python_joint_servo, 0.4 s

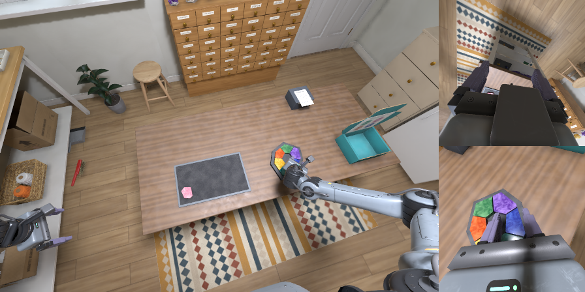R joints 21 59 -80 95 19 -69 -70, 404 -467 918, 46 -58 -67, -78 -63 1, 45. L joints -17 106 -20 110 -44 3 -142, 338 525 1094, 10 -5 -99, 95 31 8, 94. Torso joints 727. Head -13 66. Camera 218 -14 1757, 40 -9 -91, -23 -97 0
right.servo_j([0.367, 1.037, -1.389, 1.653, 0.332, -1.205, -1.229])
right.gripper.move(0.045)
left.servo_j([-0.291, 1.846, -0.353, 1.922, -0.765, 0.057, -2.471])
left.gripper.move(0.094)
torso.move(0.727)
head.move(-0.235, 1.151)

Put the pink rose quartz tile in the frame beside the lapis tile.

right.servo_j([0.519, 1.062, -1.644, 1.781, 0.559, -1.200, -1.426])
right.gripper.move(0.070)
